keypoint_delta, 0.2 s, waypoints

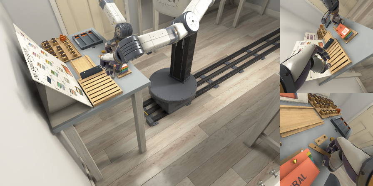R -208 665 955, 0 100 0, -82 0 58, 4, tips 17 33 107, 18 59 108, 6 44 64, -10 41 57, -22 41 52. L -159 529 626, -32 94 -8, 53 11 -84, 13, tips 15 -33 124, 24 -61 125, 6 -61 126, -10 -40 66, -21 -39 60. Base. Camera 1467, -5 72 69, 100 6 0

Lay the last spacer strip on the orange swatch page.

R500441497497500503504500498t501508496i502491496m500501499r499501498l500501498 L500500501503500497498499505t500501500i500500500m500500500r500499500l500500500 B499500500
